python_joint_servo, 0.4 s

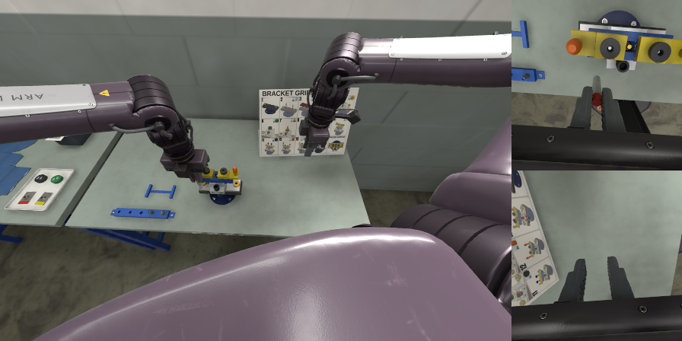R joints 131 60 -133 116 -76 14 70, 427 -299 232, 0 0 -100, -94 33 0, 25. L joints 112 25 -113 108 -71 14 -29, 439 77 209, 0 0 -100, -35 -94 0, 11. Torso joints 800. Base. Camera 123 -22 678, 52 -16 -84, -30 -96 0
right.servo_j([2.286, 1.040, -2.323, 2.026, -1.319, 0.250, 1.225])
right.gripper.move(0.025)
left.servo_j([1.955, 0.436, -1.981, 1.888, -1.233, 0.250, -0.500])
left.gripper.move(0.011)
torso.move(0.800)
base.move(0.000, 0.000, 0.000)

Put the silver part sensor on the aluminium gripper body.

right.servo_j([2.285, 1.038, -2.322, 2.026, -1.318, 0.250, 1.228])
left.servo_j([1.944, 0.316, -1.936, 1.837, -1.237, 0.274, -0.420])
left.gripper.move(0.000)
